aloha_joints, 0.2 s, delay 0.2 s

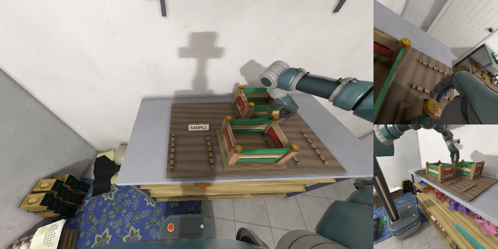R joints 108 59 -118 89 72 -105 133, 510 -440 967, -1 -1 -100, -28 -96 1, 33, tips 14 21 125, 23 70 125, 6 69 125, -10 41 59, -22 40 54. Torso joints 673. Base. Camera 119 -20 1393, 64 -1 -77, -2 -100 -1
[1.892, 1.023, -2.068, 1.561, 1.265, -1.829, 2.316, 0.35, 0.014, 0.021, 0.125, 0.023, 0.070, 0.125, 0.006, 0.069, 0.125, -0.010, 0.041, 0.059, -0.022, 0.040, 0.054, 0.673, 0.000, 0.000, 0.000]

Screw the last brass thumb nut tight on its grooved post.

[1.952, 1.287, -2.060, 1.856, 0.969, -1.473, 1.656, 0.33, 0.014, 0.024, 0.124, 0.023, 0.069, 0.125, 0.006, 0.071, 0.125, -0.010, 0.041, 0.062, -0.021, 0.038, 0.058, 0.673, 0.000, 0.000, 0.000]
